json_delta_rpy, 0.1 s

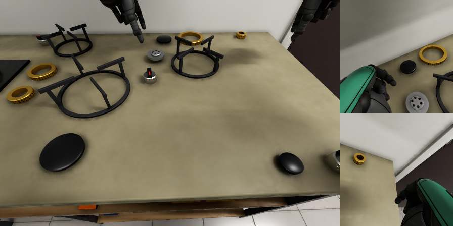R 692 -379 99, 0 1 -100, 88 -47 0, 30, tips 14 16 124, 15 78 125, 6 43 74, -10 40 66, -22 39 59. L 707 65 98, 0 -35 -94, -100 -1 1, 49, tips 15 -3 125, 15 -90 126, 6 -44 75, -10 -40 66, -21 -39 60. Base. Camera 242 -6 284, 63 -2 -77, -2 -100 1

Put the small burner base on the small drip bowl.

{"base": {"forward": 1.0, "left": -5.3, "turn_left": 0.0}}
